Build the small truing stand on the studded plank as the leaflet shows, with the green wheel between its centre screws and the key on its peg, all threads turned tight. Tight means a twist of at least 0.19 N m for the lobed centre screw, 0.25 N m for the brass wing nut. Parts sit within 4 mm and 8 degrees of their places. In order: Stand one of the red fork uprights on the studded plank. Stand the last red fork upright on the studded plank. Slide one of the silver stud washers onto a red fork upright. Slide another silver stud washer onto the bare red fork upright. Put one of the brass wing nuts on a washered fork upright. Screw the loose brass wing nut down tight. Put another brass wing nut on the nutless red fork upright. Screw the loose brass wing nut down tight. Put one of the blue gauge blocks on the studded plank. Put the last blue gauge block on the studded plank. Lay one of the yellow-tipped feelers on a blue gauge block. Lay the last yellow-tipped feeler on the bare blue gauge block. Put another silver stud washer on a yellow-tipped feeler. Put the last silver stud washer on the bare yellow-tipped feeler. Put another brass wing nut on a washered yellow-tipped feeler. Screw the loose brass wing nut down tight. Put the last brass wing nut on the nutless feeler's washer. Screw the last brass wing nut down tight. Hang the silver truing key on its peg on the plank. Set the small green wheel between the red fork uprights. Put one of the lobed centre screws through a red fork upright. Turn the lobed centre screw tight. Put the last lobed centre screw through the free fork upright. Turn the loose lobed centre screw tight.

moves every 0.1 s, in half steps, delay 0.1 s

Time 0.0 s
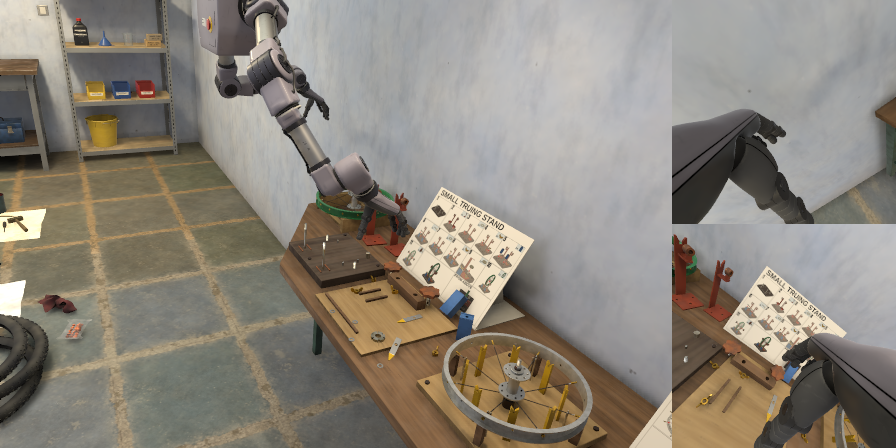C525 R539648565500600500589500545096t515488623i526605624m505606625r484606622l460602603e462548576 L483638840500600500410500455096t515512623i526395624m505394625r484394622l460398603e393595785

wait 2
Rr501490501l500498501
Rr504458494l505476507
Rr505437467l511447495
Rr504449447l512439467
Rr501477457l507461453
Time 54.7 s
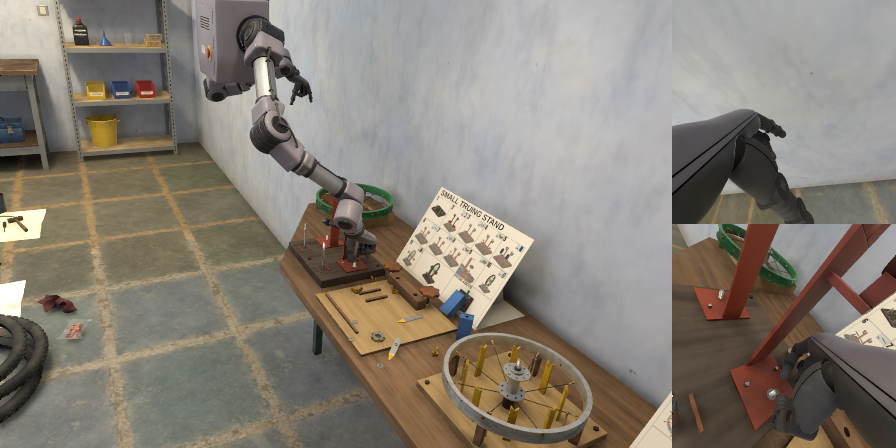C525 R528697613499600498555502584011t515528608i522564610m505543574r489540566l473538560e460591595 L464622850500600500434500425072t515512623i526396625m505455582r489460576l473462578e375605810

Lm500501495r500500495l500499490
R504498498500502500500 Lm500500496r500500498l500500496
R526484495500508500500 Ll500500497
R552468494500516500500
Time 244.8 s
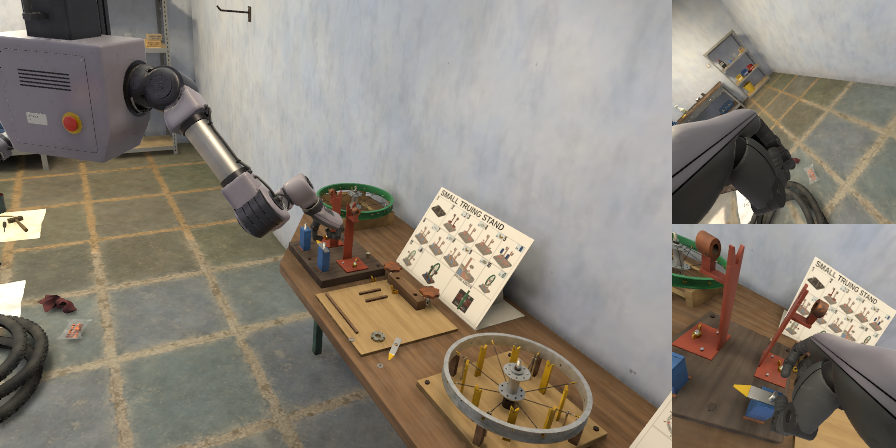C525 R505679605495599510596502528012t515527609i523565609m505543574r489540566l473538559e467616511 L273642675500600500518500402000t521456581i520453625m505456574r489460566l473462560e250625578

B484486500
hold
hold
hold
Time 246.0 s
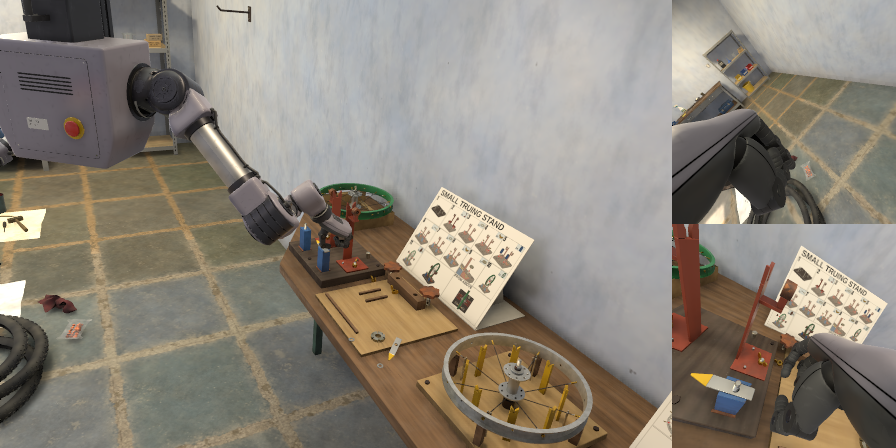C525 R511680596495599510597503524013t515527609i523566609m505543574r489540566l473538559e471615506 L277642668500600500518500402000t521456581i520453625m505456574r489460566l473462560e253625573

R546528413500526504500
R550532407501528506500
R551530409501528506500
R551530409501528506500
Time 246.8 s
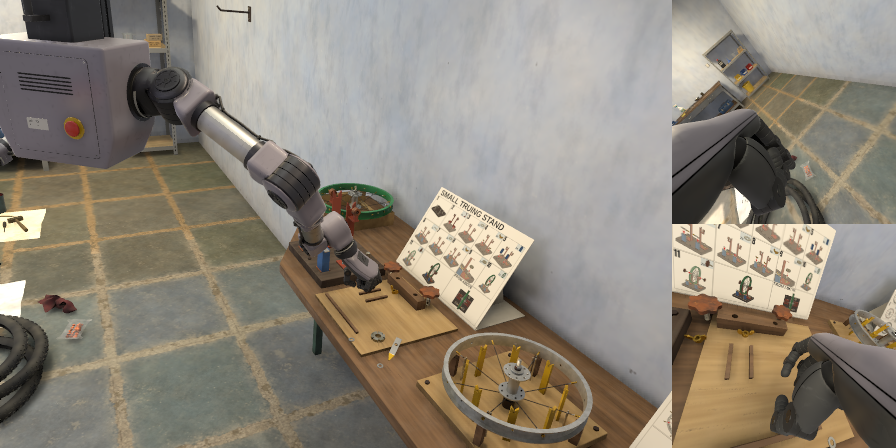C525 R530692559491598515599511487013t515527609i523566609m505543574r489540566l473538559e484590497 L277642668500600500518500402000t521456581i520453625m505456574r489460566l473462560e253624573

R548530408502530505500
R548530408502528505500
R547530406502528504500
R548530408502528504500
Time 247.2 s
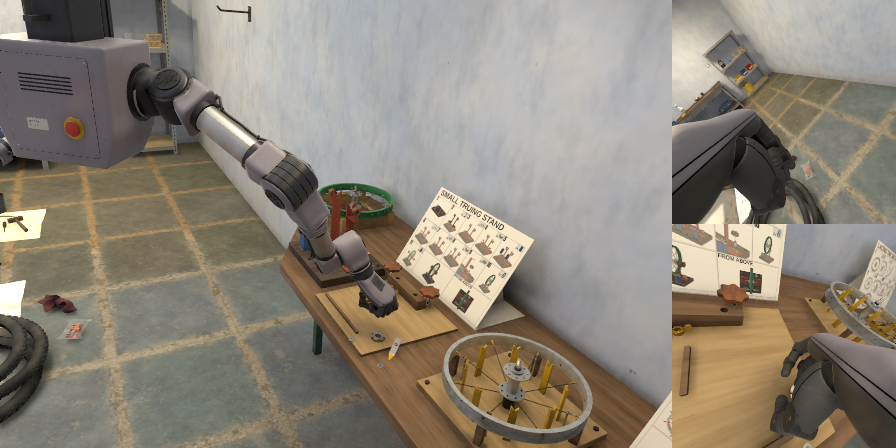C525 R541699538490598519592516465013t515527609i523566609m505543574r489540566l473538559e482590495 L277642668500600500518500402000t521456581i520453625m505456574r489460566l473462560e253625573

R549530409503528503500
R541526422503524503500
R533522437502520504500
R518512463501512502500
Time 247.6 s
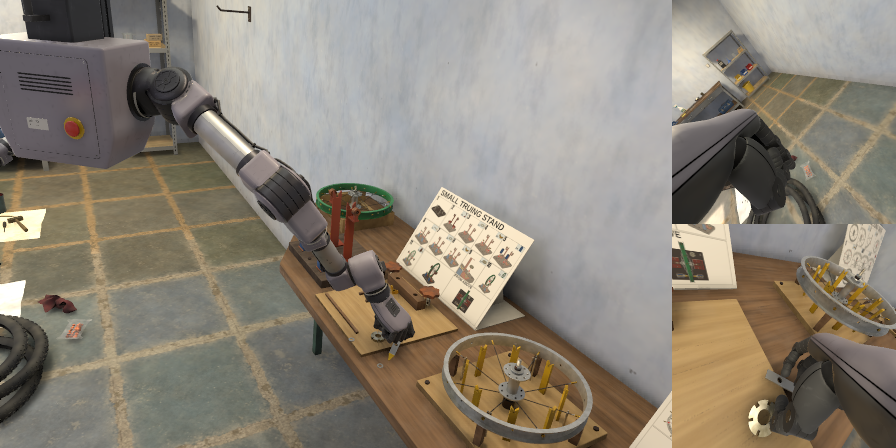C525 R550704521491597524584520450013t515527609i523566609m505543574r489540566l473538559e479597495 L277642668500600500518500402000t521456581i520453625m505456574r489460566l473462560e253625573

R506504489
hold
hold
R500500500
hold
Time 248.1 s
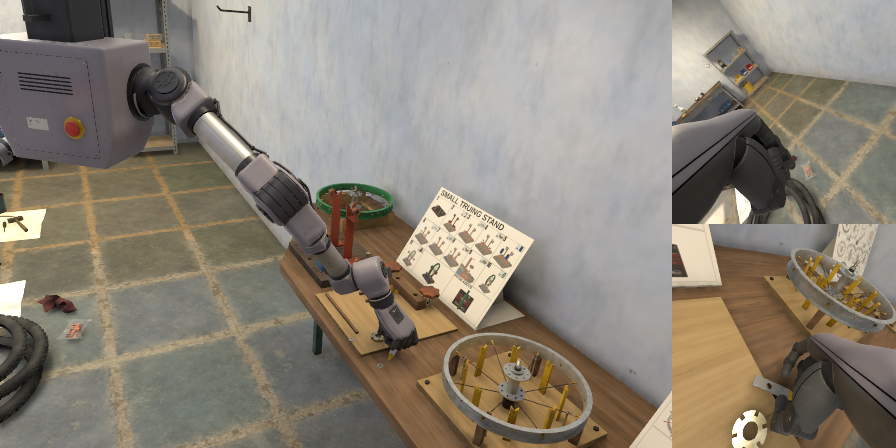C525 R551705520492597524583520448013t515527609i523566609m505543574r489540566l473538559e478598495 L277642668500600500518500402000t521456581i520453625m505456574r489460566l473462560e253625573

hold
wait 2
R505516506490502502500
R508532512482504504500
R505534515485504505500
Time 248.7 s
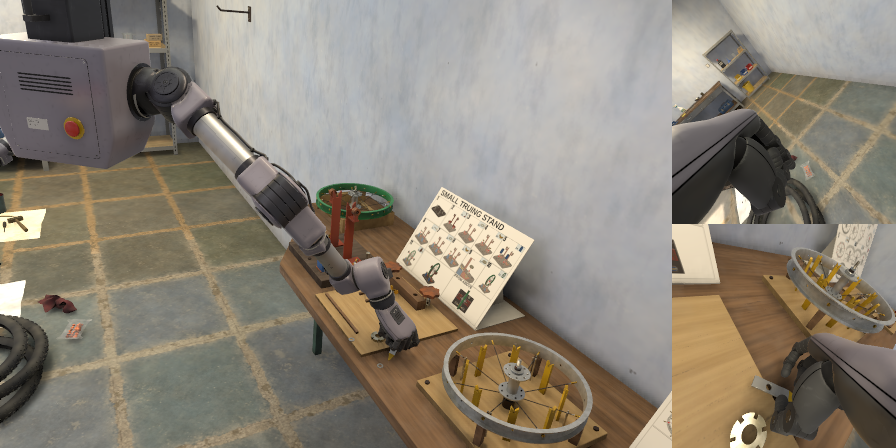C525 R552707520491598520583518447013t515527609i523566609m505543574r489540566l473538559e478600496 L278642668500600500518500402000t521456581i520453625m505456574r489460566l473462560e253625573

R501526506
R501516497
R499510498
hold
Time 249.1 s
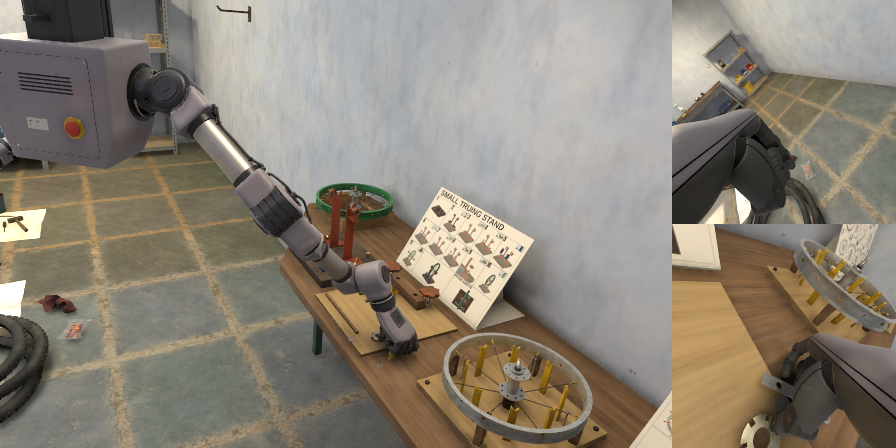C525 R552711521490598515582517445014t515526608i523566609m505543574r489540566l473538559e475609504 L277642668500600500518500402000t521456581i520453625m505456574r489460566l473462560e253625573

hold
Rt501502500i500499500
Rt501505500i500495500
hold
Rt500504501i499495500
Ri500495500
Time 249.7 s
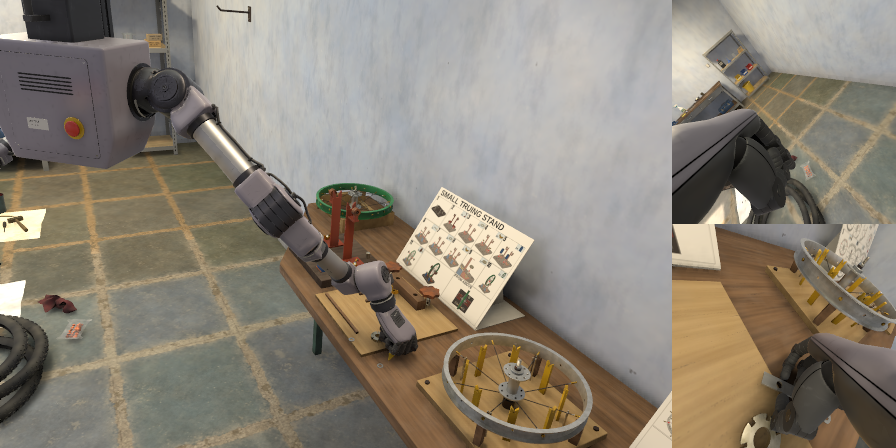C525 R552711521490598515582517445009t515529607i522562609m505543574r489540566l473538559e475609504 L277642668500600500518500402000t521456581i520453625m505456574r489460566l473462560e253625573

Ri500495500
Rt500503501i499495500
R497506499t501504501
Ri500499500
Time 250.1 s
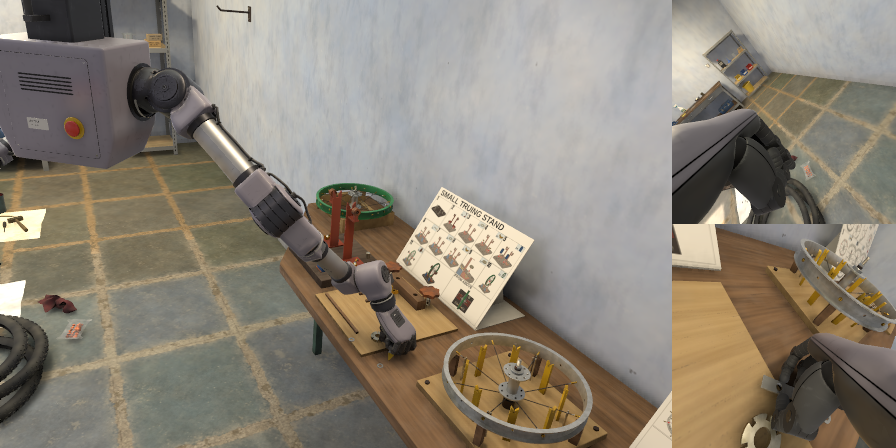C525 R552711521490598515582517445005t515530608i522556610m505543574r489540566l473538559e475609504 L277642668500600500518500402000t521456581i520453625m505456574r489460566l473462560e253625573

Rt501503499i500497498m500500499
Rt501508497i499493495m500500497r500500497l500500498
Rt501507498
R497504499t501503500i500497499m500500497r500500497l500500497
R497496499t501503500m500500497r500500497
